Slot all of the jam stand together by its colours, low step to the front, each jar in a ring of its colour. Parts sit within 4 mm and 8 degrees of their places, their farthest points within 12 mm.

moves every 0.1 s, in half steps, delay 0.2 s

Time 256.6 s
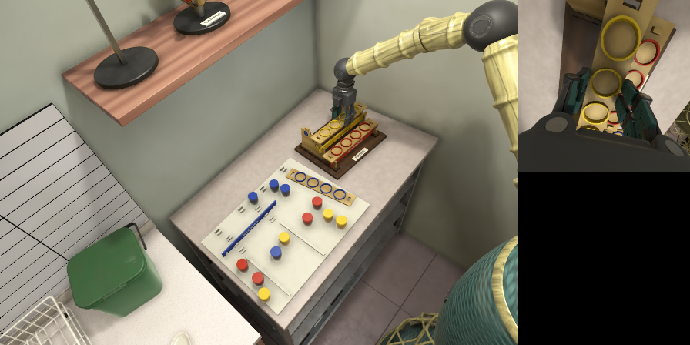C551 R548746510498600499565501424053e622623441

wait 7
R500498497
hold
hold
hold
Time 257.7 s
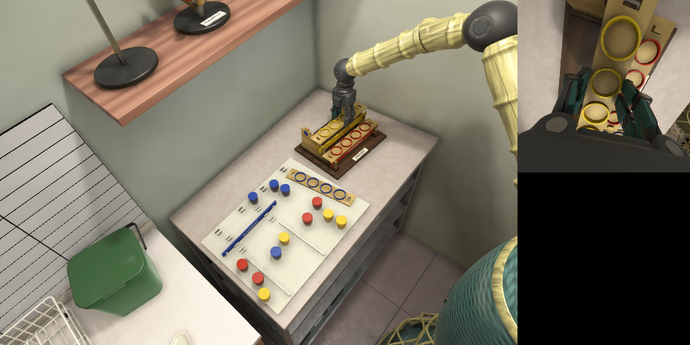C551 R548746510498600499565501424053e622623441

R499502499
R501506499
R501508499
R499508499
R499504499
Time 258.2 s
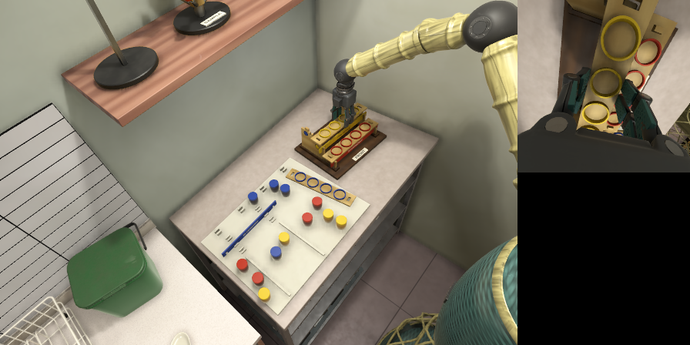C551 R548747510498600499565501424053e622623441

R499502499
R500506497
R501510499
R500508500
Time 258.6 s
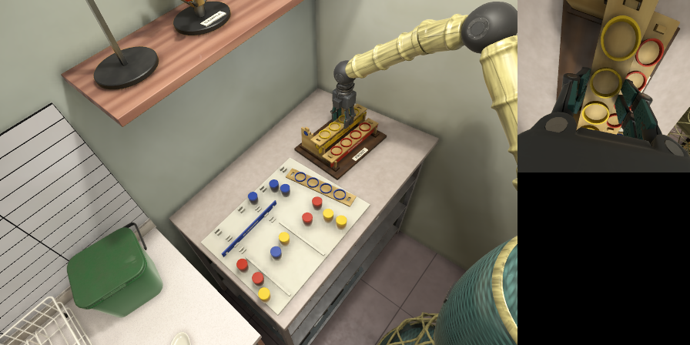C551 R548749510498600499565501424053e621624441

hold
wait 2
R497500497
R497502497501500499500
R497504497502500496500
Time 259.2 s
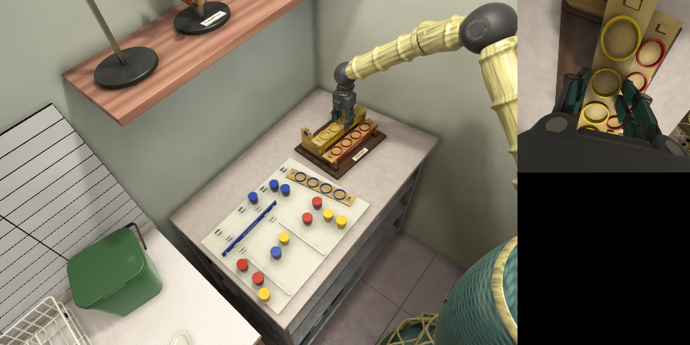C551 R548750510498600499566501424053e621624442

R497504497
R497508497
R500512497
R500514497
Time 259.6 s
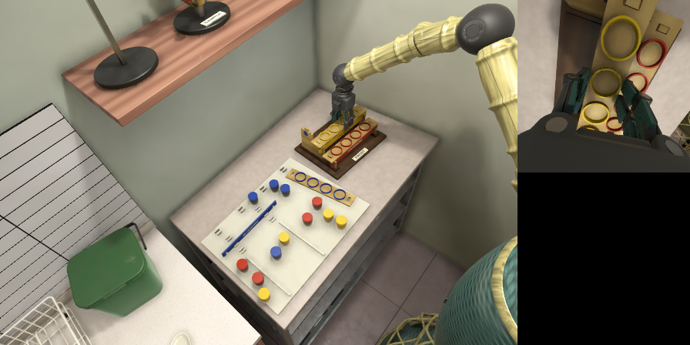C551 R547751509500600500565500424053e618624441

R499512499
R499506499
R499500499
hold
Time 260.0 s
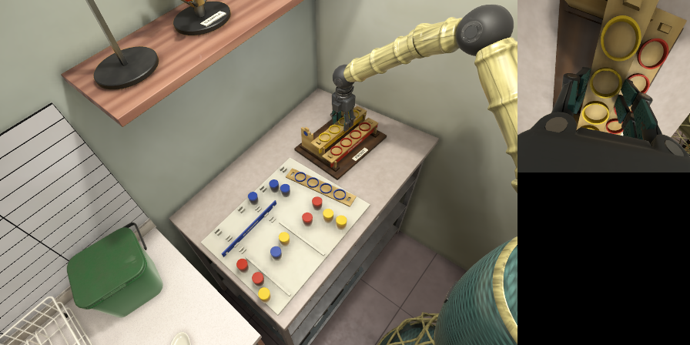C551 R547752509500600500565500424053e618625441

hold
hold
hold
R499498499
hold
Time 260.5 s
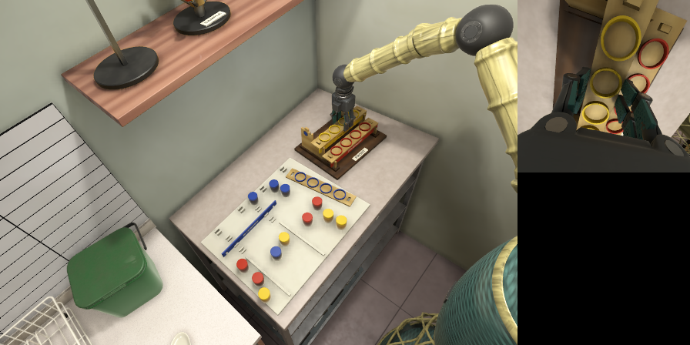C551 R547752510500600500565500424053e618625441

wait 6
R499498499500500500515
hold
hold
R501500499
R501496499
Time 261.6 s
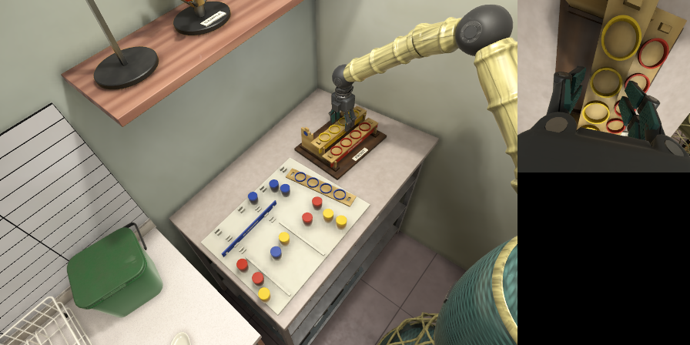C551 R547752509500600500566500424068e618625441

R500482497
R495462494
R483438481
R466426466
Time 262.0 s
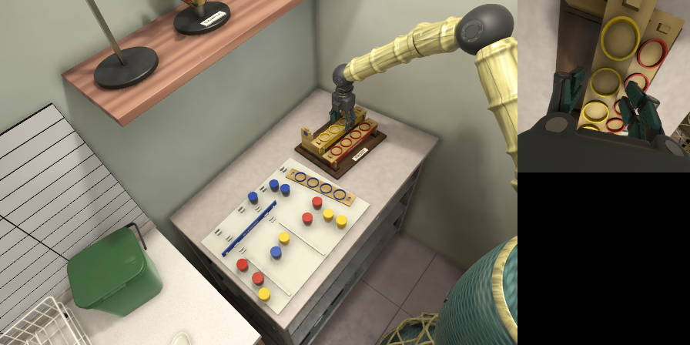C551 R547751509500600500565500424068e618624441

R448442445e482464465
R431464430500498500460e469472466
R425484425500496500460e456480467
R423496424500498500460e451486466
